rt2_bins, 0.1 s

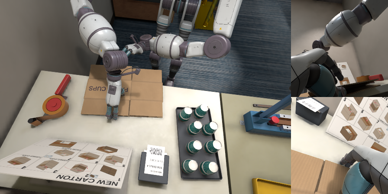R 750 -119 25, -7 0 -100, 100 4 -7, 117, tips 22 -8 153, 30 130 153, 6 130 155. L 502 -224 37, 81 -43 -40, -49 -14 -86, 18, tips 22 -39 154, 30 -77 155, 6 -77 154. Base. Camera 1032 104 784, -44 -12 -89, -33 95 3

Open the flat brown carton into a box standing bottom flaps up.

0 128 128 128 128 128 128 5 128 128 128 128 128 128 128 128 128 134 141 128 127 131 129 216 128 127 128 128 128 128 128 128 128 128 128 128
